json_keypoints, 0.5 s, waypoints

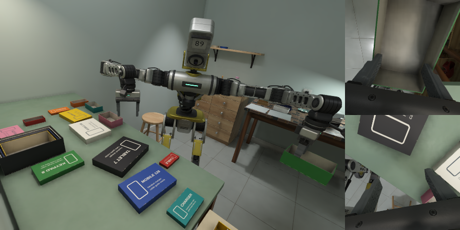R 370 -300 163, 0 0 -100, 34 -94 -1, 78. L 519 447 177, 0 0 -100, 72 -70 0, 71. Base. Camera 1103 -29 526, -91 -6 -41, -12 99 11
{"right": {"points": [370.2, -300.0, 282.5, 352.9, -253.7, 162.8, 386.5, -345.4, 162.3]}, "left": {"points": [519.2, 447.0, 297.1, 552.0, 415.5, 177.0, 486.4, 479.2, 177.2]}, "base": [0.0, 0.0, 0.000]}

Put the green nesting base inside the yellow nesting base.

{"right": {"points": [370.3, -300.0, 282.4, 353.0, -253.6, 162.7, 386.6, -345.4, 162.2]}, "left": {"points": [519.4, 446.9, 297.2, 553.4, 414.3, 177.0, 485.4, 480.3, 177.3]}, "base": [-13.3, 0.0, 0.000]}
